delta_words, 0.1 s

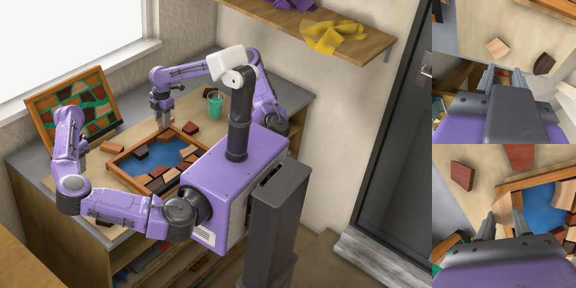R -145 1358 1699, 0 100 1, 71 0 -70, 38. L -410 1301 1359, 0 100 0, 81 0 -59, 41. Base. Camera 1457, 3 65 76, 100 -5 0

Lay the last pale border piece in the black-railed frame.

R left 19 down 5 near 69 tipnear 1 ccw 3 close 3 L right 0 tipaway 0 B500500500
